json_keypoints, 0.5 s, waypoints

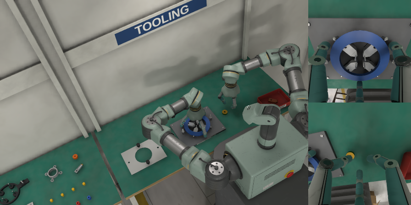R 468 -150 76, 0 0 -100, -66 -75 0, 42, tips 0 -29 146, 25 15 147, -25 14 146. L 468 66 36, 0 0 -100, 50 -87 0, 142, tips 0 84 146, 73 -42 146, -72 -42 146. Base. Camera -482 547 1535, 62 -18 -76, -45 -88 -16
{"right": {"points": [468.2, -150.4, 195.7, 488.6, -126.9, 75.8, 448.3, -173.4, 75.6], "thumb": [0.0, -28.8, 146.2], "index": [25.0, 14.5, 146.5], "middle": [-24.9, 14.2, 146.3]}, "left": {"points": [467.1, 66.2, 156.1, 507.9, -4.2, 36.4, 427.1, 136.3, 35.9], "thumb": [0.0, 83.9, 145.8], "index": [73.0, -41.9, 146.1], "middle": [-72.2, -41.7, 145.9]}, "base": [0.0, 0.0, 0.000]}

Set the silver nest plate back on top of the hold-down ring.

{"right": {"points": [468.2, -150.8, 195.7, 488.6, -127.2, 75.8, 448.1, -173.9, 75.6], "thumb": [0.0, -29.0, 146.7], "index": [24.7, 14.8, 146.7], "middle": [-24.7, 14.2, 146.5]}, "left": {"points": [477.8, 128.9, 200.5, 514.8, 65.2, 80.8, 441.8, 192.3, 80.3], "thumb": [0.0, 69.9, 146.8], "index": [60.8, -35.0, 146.8], "middle": [-61.9, -35.5, 146.4]}, "base": [-0.1, -0.1, 0.000]}
